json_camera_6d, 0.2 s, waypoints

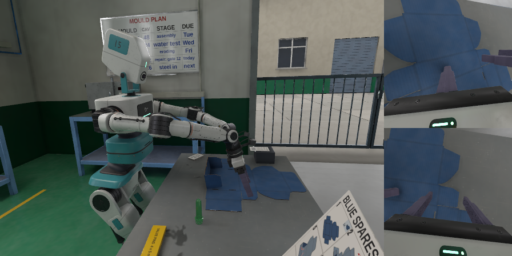R 255 266 989, 38 90 22, -14 29 -95, 100. L 281 245 1178, 27 93 -25, -29 -17 -94, 0. Base. Camera 544, -4 -97 -23
{"right": {"position": [0.255, 0.266, 0.989], "rotation": [0.914, -0.327, -0.239, -0.143, 0.291, -0.946], "gripper": 0.100}, "left": {"position": [0.281, 0.245, 1.178], "rotation": [0.916, -0.332, -0.227, -0.295, -0.171, -0.940], "gripper": 0.000}, "base": [0.000, 0.000, 0.000]}

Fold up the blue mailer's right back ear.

{"right": {"position": [0.255, 0.275, 0.992], "rotation": [0.913, -0.327, -0.242, -0.146, 0.292, -0.945], "gripper": 0.100}, "left": {"position": [0.280, 0.258, 1.184], "rotation": [0.917, -0.329, -0.224, -0.290, -0.168, -0.942], "gripper": 0.000}, "base": [0.000, 0.000, 0.000]}
